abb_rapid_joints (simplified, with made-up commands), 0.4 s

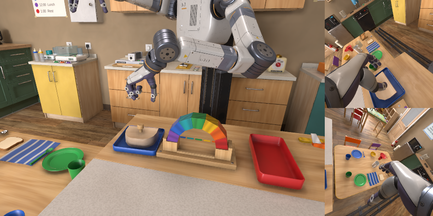R joints 105 15 -83 82 -111 88 -114, 624 7 458, 0 0 -100, 100 0 0, 96, tips 15 -12 123, 21 106 124, 4 106 125, -13 107 122, -28 104 102. L joints 33 45 -27 89 84 -77 -34, 537 258 162, -17 -13 -98, -56 83 -2, 56, tips 15 -11 124, 24 -83 126, 7 -82 125, -10 -41 65, -22 -39 59. Torso joints 750. Base. Camera 846 865 400, -50 -78 -38, -84 54 0
T_ROB_R: MoveAbsJ [105.2,14.8,-83.2,81.6,-110.9,87.8,-114.0], v10, fine, tool0;
T_ROB_R: g_MoveTo 96.0;
T_ROB_R: Set_thumb [14.9,-12.0,123.1];
T_ROB_R: Set_index [21.1,105.6,124.2];
T_ROB_R: Set_middle [3.9,106.3,125.3];
T_ROB_R: Set_ring [-12.6,106.7,121.6];
T_ROB_R: Set_little [-28.2,104.3,102.2];
T_ROB_L: MoveAbsJ [33.0,45.4,-26.9,88.9,84.2,-77.4,-33.8], v10, fine, tool0;
T_ROB_L: g_MoveTo 56.4;
T_ROB_L: Set_thumb [15.4,-11.1,124.3];
T_ROB_L: Set_index [23.8,-82.6,125.5];
T_ROB_L: Set_middle [6.6,-82.4,124.9];
T_ROB_L: Set_ring [-10.3,-40.6,64.9];
T_ROB_L: Set_little [-21.9,-39.3,58.5];
Set_torso [749.7];
Set_base [0.0,0.0,0.0];

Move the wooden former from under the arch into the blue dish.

T_ROB_R: MoveAbsJ [105.2,14.8,-83.2,81.6,-110.9,87.9,-114.0], v10, fine, tool0;
T_ROB_L: MoveAbsJ [32.9,45.6,-26.8,89.6,84.5,-77.7,-33.1], v20, fine, tool0;
T_ROB_L: Set_thumb [15.5,-11.2,124.3];
T_ROB_L: Set_index [23.8,-82.7,125.5];
T_ROB_L: Set_middle [6.5,-82.6,124.6];
T_ROB_L: Set_ring [-10.3,-40.7,66.3];
T_ROB_L: Set_little [-21.6,-39.3,58.6];
Set_base [0.0,-0.1,0.0];
